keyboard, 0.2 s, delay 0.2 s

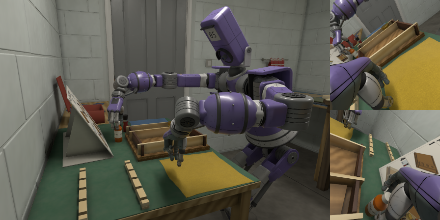R -231 311 964, 0 100 0, -15 0 -99, 50, tips 15 14 124, 24 79 126, 6 78 126, -10 41 66. L 43 334 652, 0 100 0, 33 0 -94, 28, tips 15 -25 124, 23 -68 126, 6 -68 125, -10 -40 66. Base. Camera 395, 0 23 97, 100 -1 0

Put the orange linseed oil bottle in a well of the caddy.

R> f4 x13 thumb 0 2 0 index 0 -4 0 middle 0 -3 0
